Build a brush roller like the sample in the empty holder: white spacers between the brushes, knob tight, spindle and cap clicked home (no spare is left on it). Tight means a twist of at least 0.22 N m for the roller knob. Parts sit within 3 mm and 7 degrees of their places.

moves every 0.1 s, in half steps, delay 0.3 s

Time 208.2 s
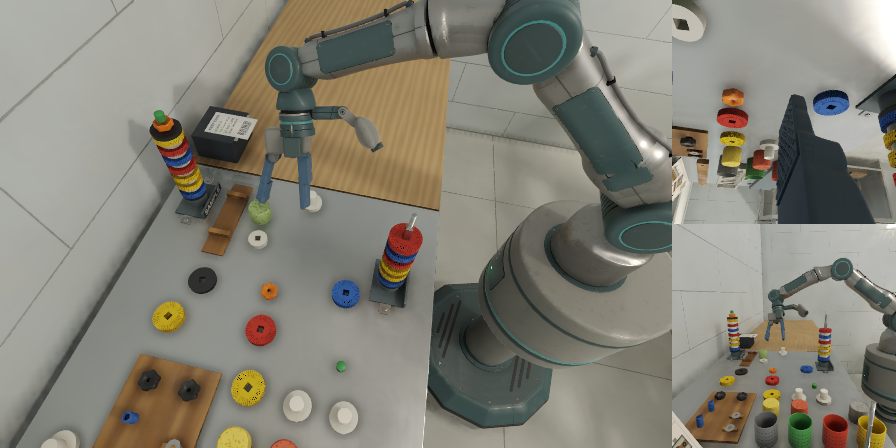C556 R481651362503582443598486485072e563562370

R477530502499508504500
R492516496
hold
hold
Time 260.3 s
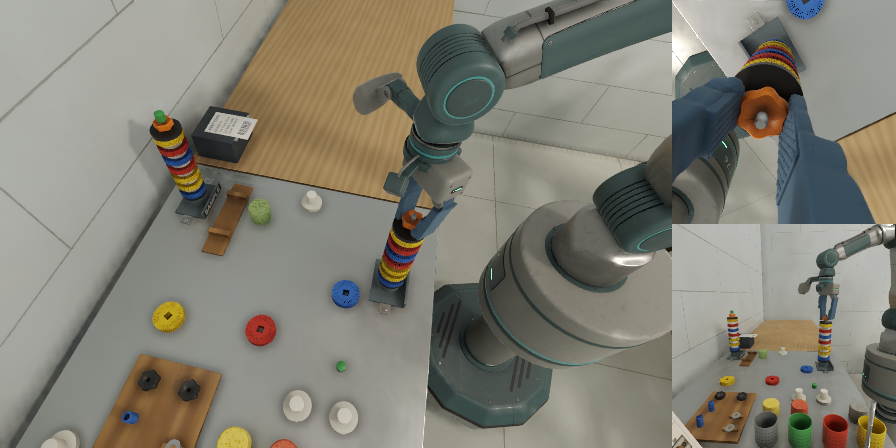C556 R532619335500600500459500591029e621522343

hold
R500500504498498499518
R499500508498494499500
R494500504500466500500
R493498497500434500500
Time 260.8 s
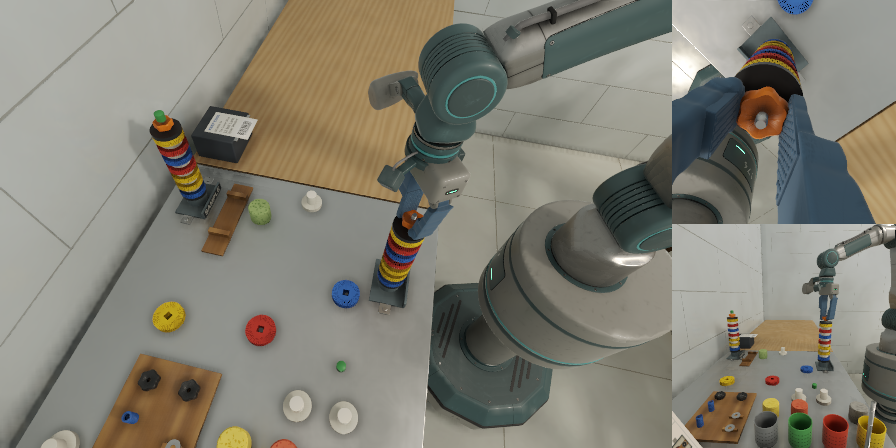C556 R532619335500600500465500594029e621522343

R489498490500406500500
R489498488500392500500
R493496484499386501500
R497496481498384501500
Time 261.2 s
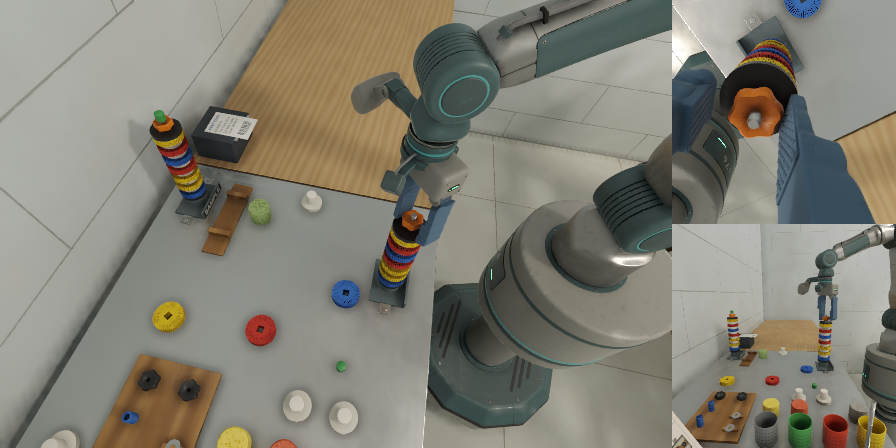C556 R530619335501600500443501582047e619523343

R501498480498384501500
R503498481500386500500
R509498483500386500500
R513496483498384501500
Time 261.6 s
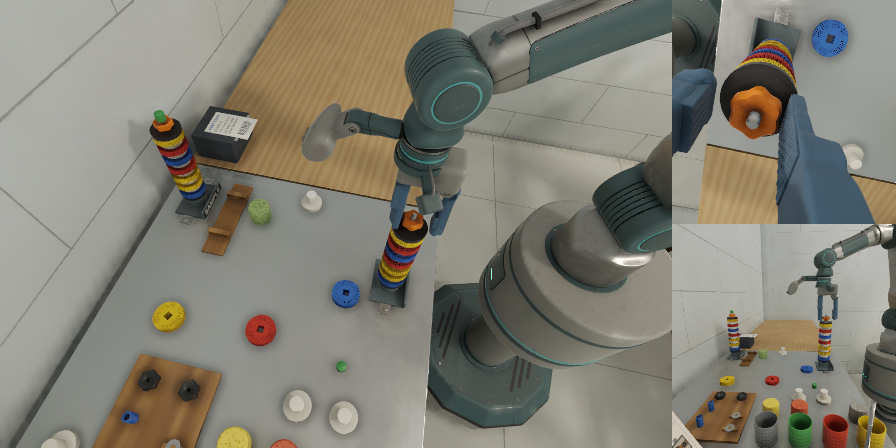C556 R528619331501600500400501504047e617523342

R517496486497384501500
R519498490500386500500
R521498494500386500500
R522498496499384498500
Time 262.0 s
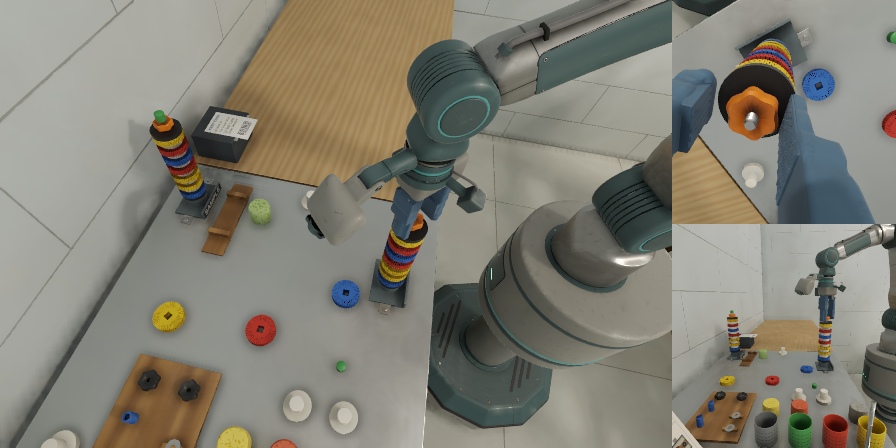C556 R530619327501600500432501427047e618523341

R523498503500384498500
R522498506500386500500
R520496511498386500500
R520496514500384500500
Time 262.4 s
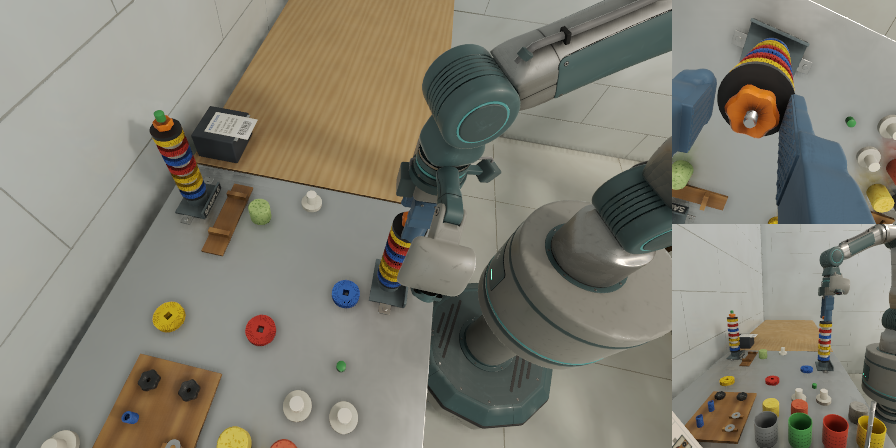C556 R534619326501600501510501401047e622522341

R515498516501384498500
R513498518502386499500
R507498521500386500500
R503498522500384500500
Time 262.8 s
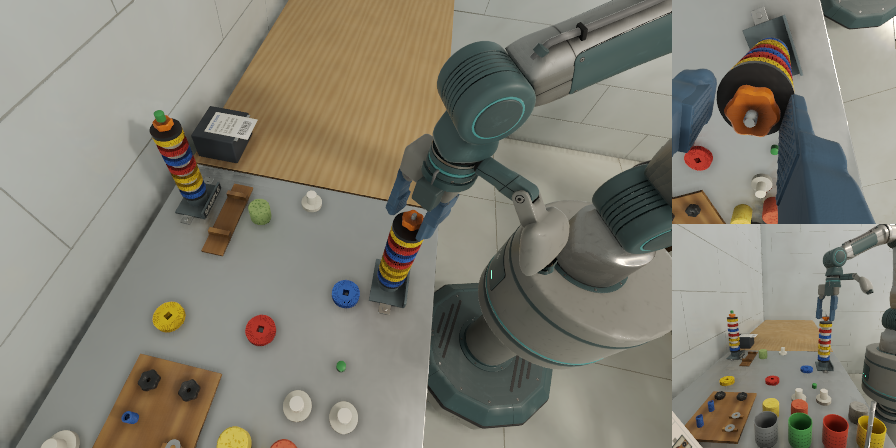C556 R537619328500600500582500443047e626522342

R498498520502384500500
R496498518502388500500
R492496510500406500500
R491496504500430500500
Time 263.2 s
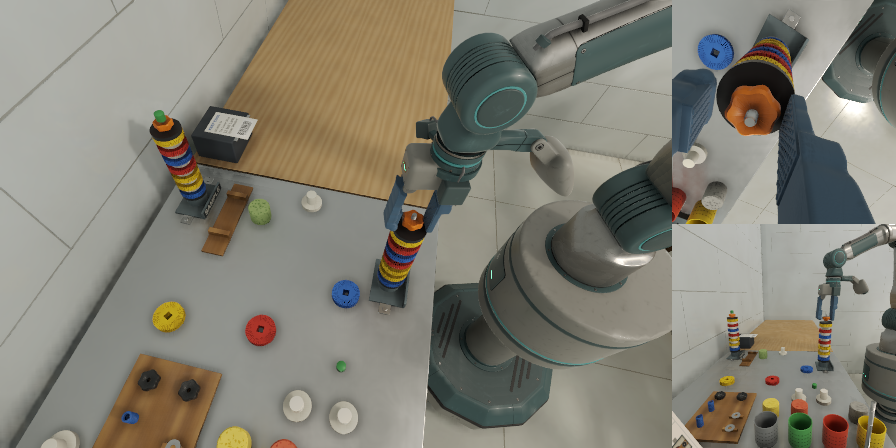C556 R538619332501600500597499524047e626522343

R493498502502462501500
hold
R503498500
hold
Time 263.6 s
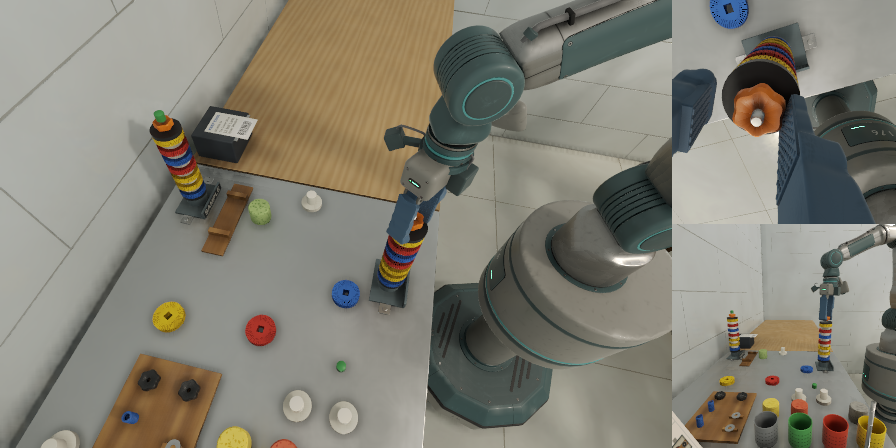C556 R536619334501600500565499576047e624522343

R503498500500500500460
R503498500500500500460
R503498500500500500460
R503496500500500500470
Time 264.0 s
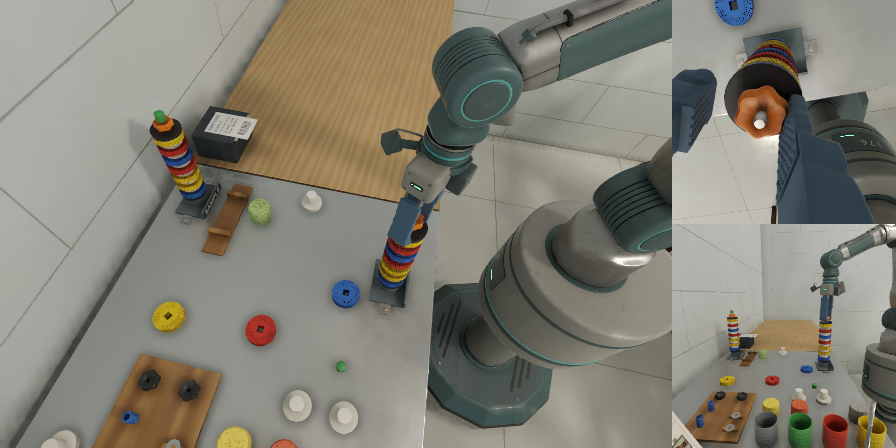C556 R536619334501600500563499577047e624522343

R503496500500506500500
R506498498500534500500
R508498494498566501500
R507498490499592501500
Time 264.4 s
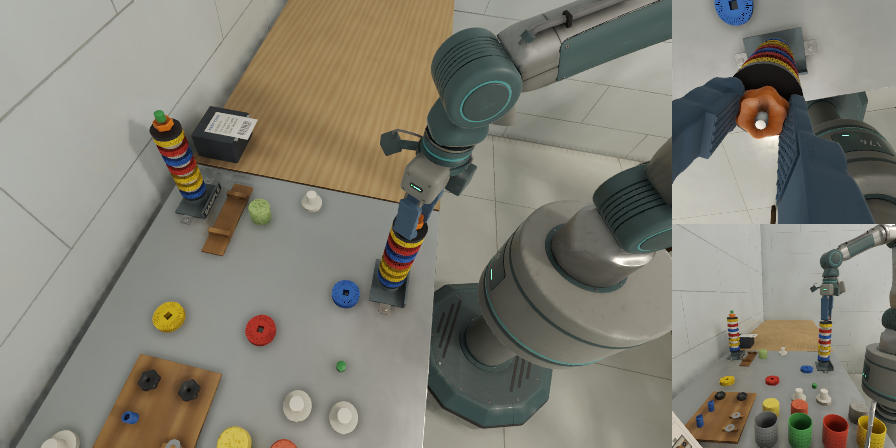C556 R536619334501600500564499577029e624522343

R507498488500606500500
R504498487500614500500
R503498486500616502500
R500498488500616500500
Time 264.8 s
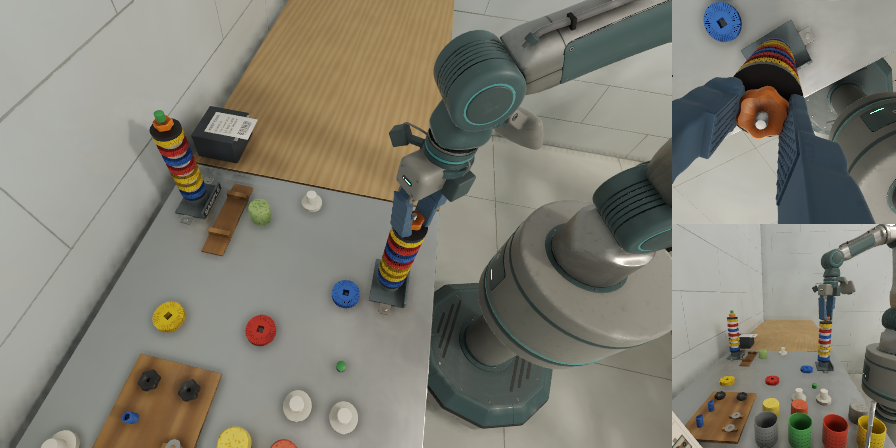C556 R537619332501600501594499535029e625522343

R498498488500616500500
R495498489500616500500
R494498492500614500500
R491498495500614500500
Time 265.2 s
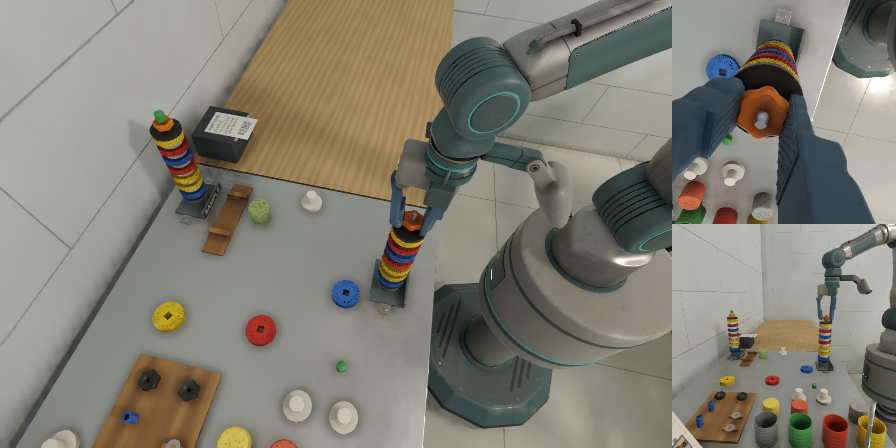C556 R536619330501600501592499462029e624522342

R492498498500616500500
R492498499500616500500
R492498503500616500500
R492498505500616500500
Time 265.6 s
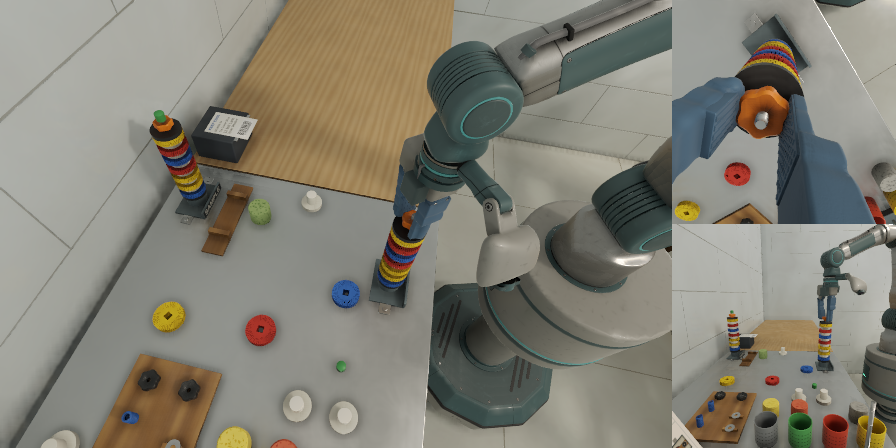C556 R534620328501600500522500402029e621522341

R494498506500612500500
R499498505500586500500
R501498504500556500500
R503498503500540500500
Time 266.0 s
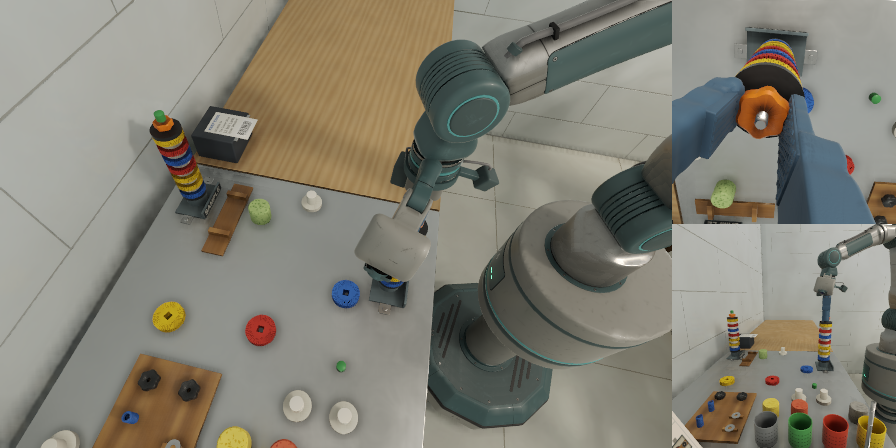C556 R531620329501600500441501419029e619523341

R503498502500538500500
R503498502500538500500
R504498502500544500500
R504498506500570500500
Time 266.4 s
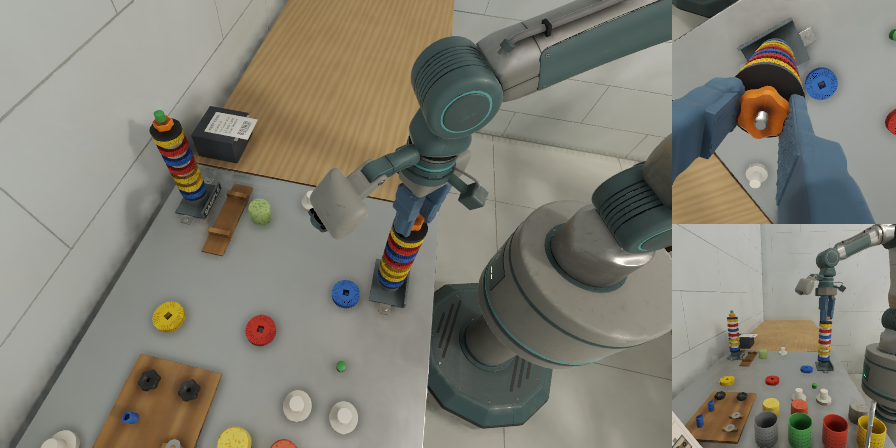C556 R530620330501600500413501451029e618523342

R503498509500600500500
R506498511500614500500
R508498512500616500500
R511498510500616500500
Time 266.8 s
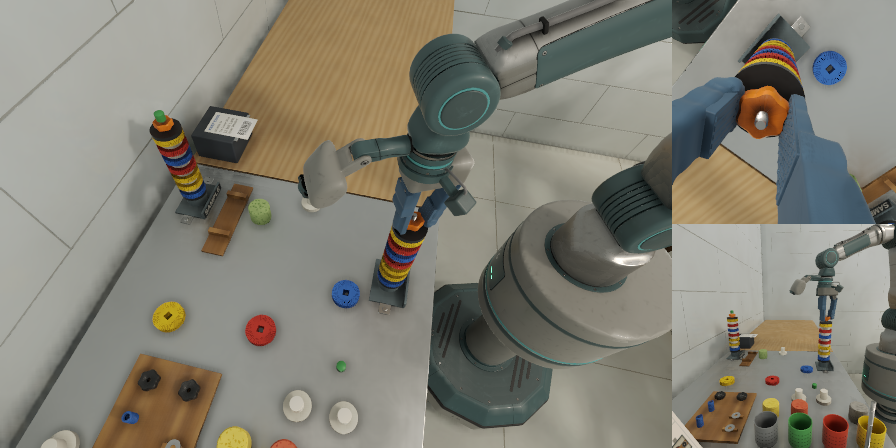C556 R529620331501600500400501492029e618523342

R512498507499612498500
R512498506499594498500
R510498503500572500500
R507498500500540500500
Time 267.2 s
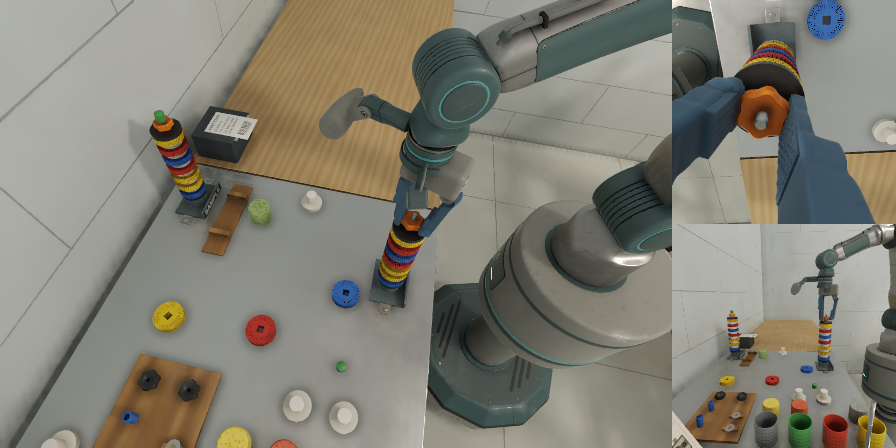C556 R530620334500600500422500562029e620523342

hold
hold
hold
R500498504498500499518
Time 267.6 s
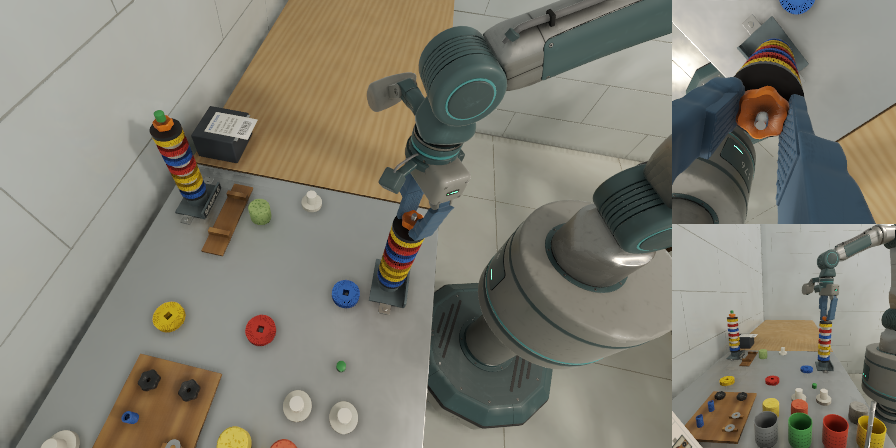C556 R532620335500600500465500594029e621522343

R497498507498494499500
R493496506500466500500
R489498502500434500500
R489498490500406500500
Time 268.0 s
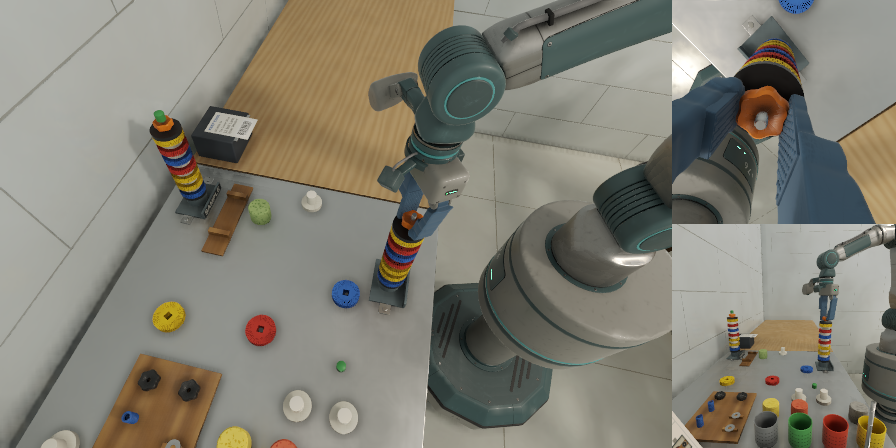C556 R532620335501600500464501593030e621523343

R491498484500392500500
R493496482499386501500
R495498482498384501500
R500498483498384501500
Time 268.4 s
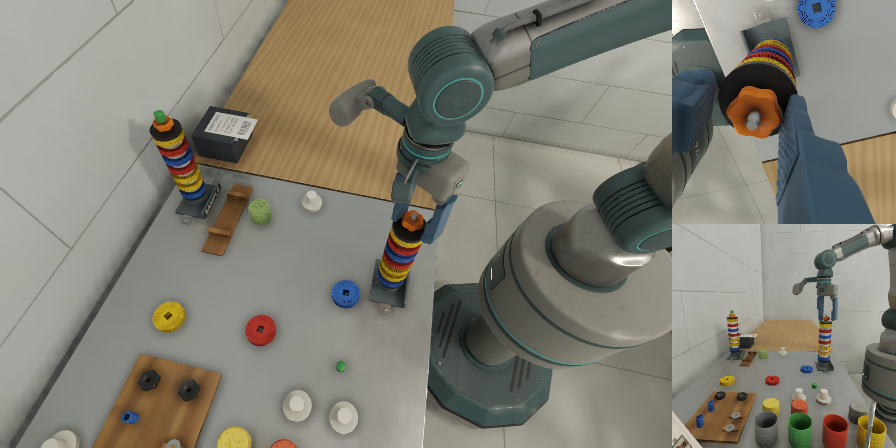C556 R529620334502600500416501554047e618523342

R505498481498386500500
R509496483498386502500
R513496483499384502500
R517498486500384500500
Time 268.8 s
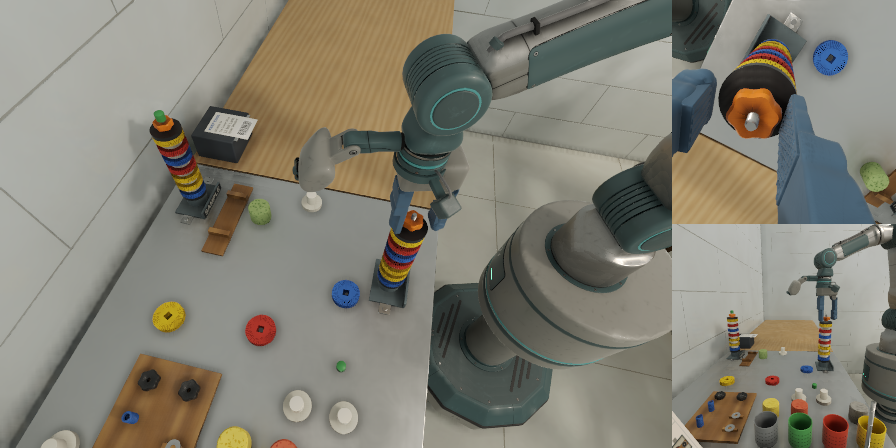C556 R528620330502600500404502472047e617523341

R519498490500386500500
R521498494499386498500
R523496498497384499500
R523498501498384500500
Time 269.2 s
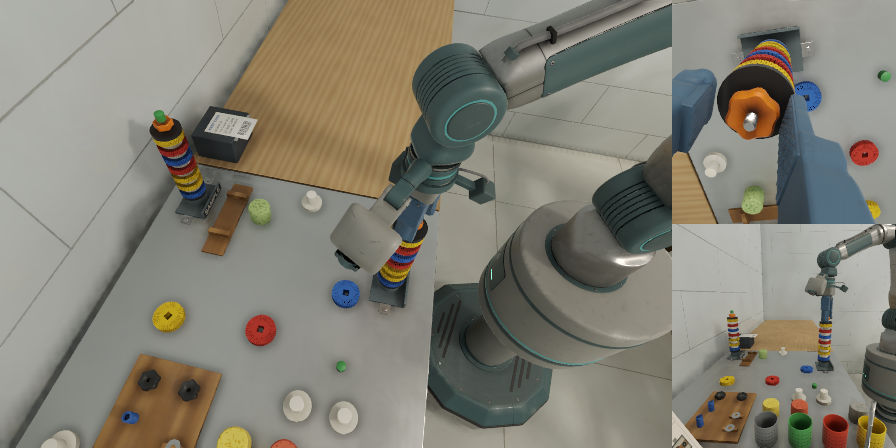C556 R531620327501600501458501409047e619523341

R522498506500386500500
R520498510500386500500
R518496513501384498500
R515496516501384498500
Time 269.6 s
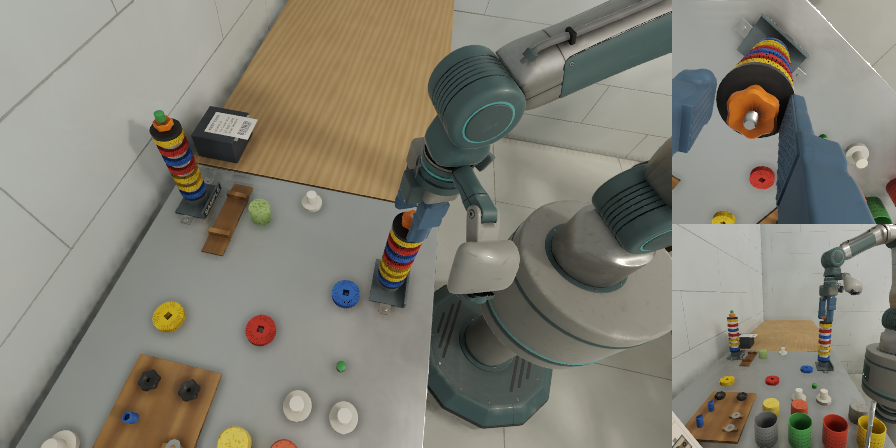C556 R535620327501600500541500409047e623522341

R512498519500386500500
R507498521500386500500
R505498522500384500500
R500498520502384500500
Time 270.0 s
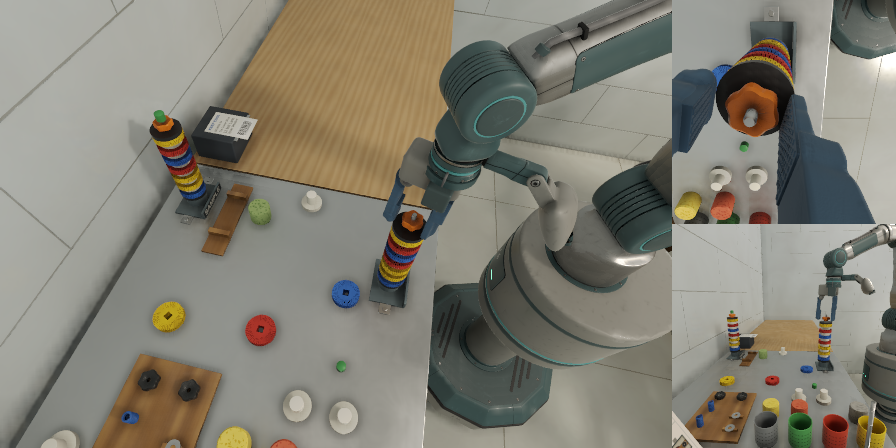C556 R538620330501600500596499471047e626522342

R495498520502388500500
R490498511502406501500
R489496503500430500500
R493496499500462500500
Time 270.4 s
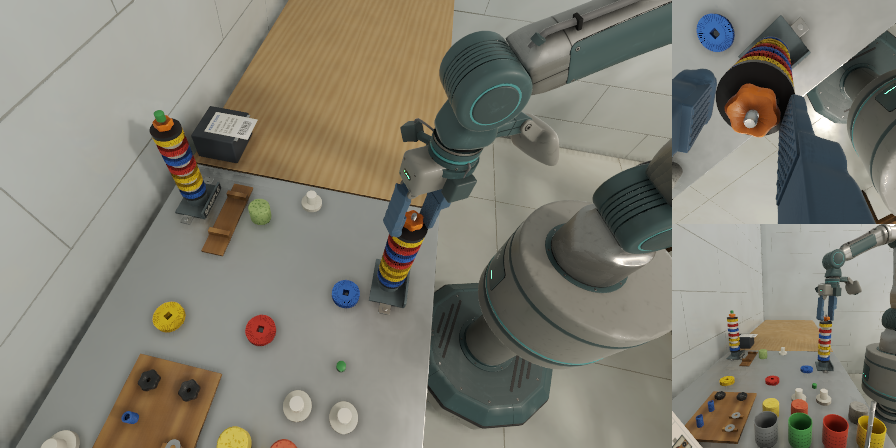C556 R538620334501600500585499552047e626522343

R500498500
hold
hold
R503498500501500502460
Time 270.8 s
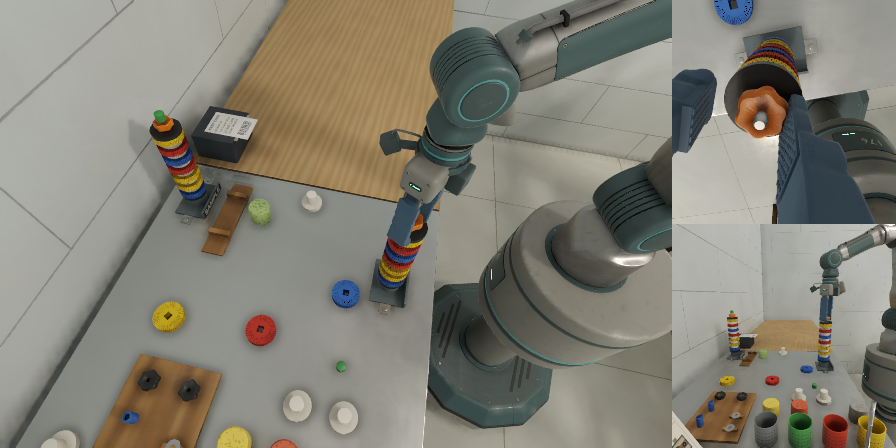C556 R536620334501600500563499577047e624522343

R503498500501500502460
R503498500500500500460
R503498500500500500460
R503498500500500500490
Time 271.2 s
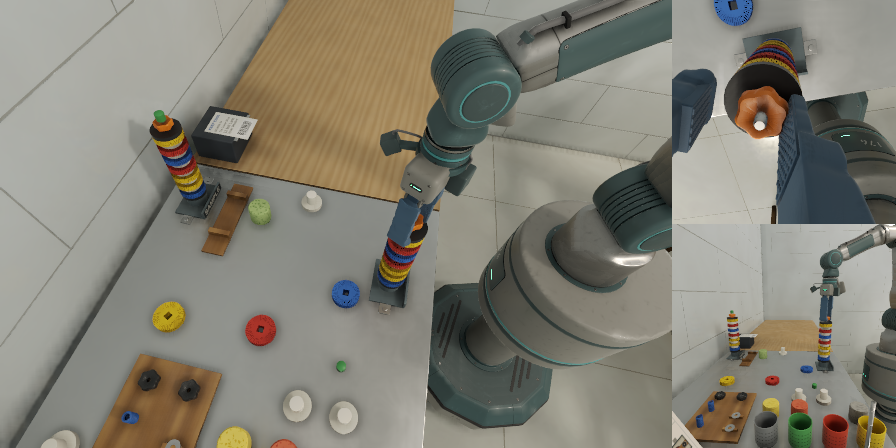C556 R536620334501600501563499577043e624522343

R503498500498500501490
R504498499498518501490
R506498495500550500500
R507498493500580500500
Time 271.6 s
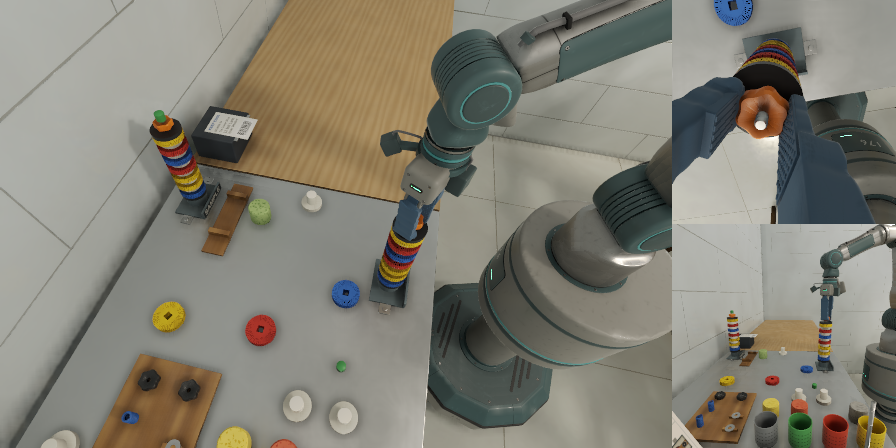C556 R536620334501600501563499577029e624522343

R508498488499602502500
R506498487500612500500
R505498487500614500500
R502498488500614502500
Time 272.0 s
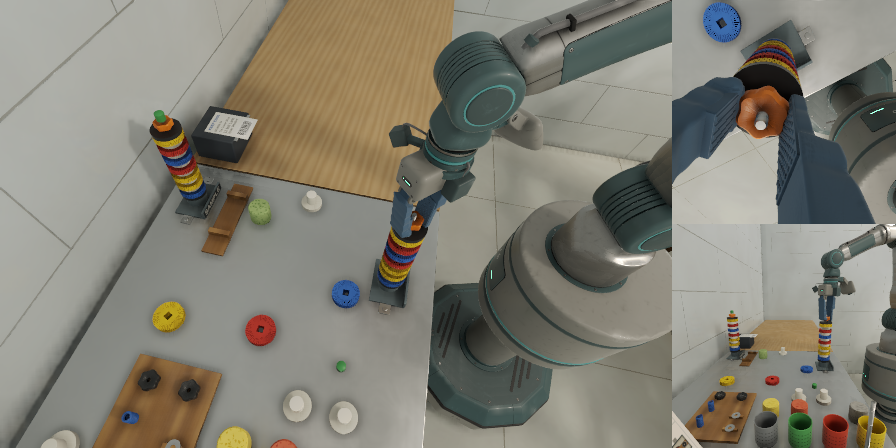C556 R537620332501600501594499534029e625522343

R499498488500616500500
R497498488500616500500
R495498491500616500500
R492498494500616500500
